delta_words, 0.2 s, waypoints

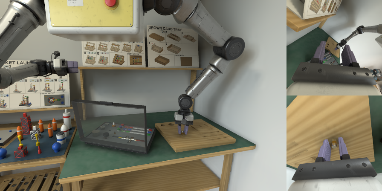R 229 372 759, 0 100 0, -100 0 8, 25. L -387 32 848, 91 0 40, 35 -50 -79, 47. Base. Camera 422, 0 22 98, 100 -2 0

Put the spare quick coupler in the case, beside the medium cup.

R up 1 tipaway 0 close 16 L right 0 B500500500
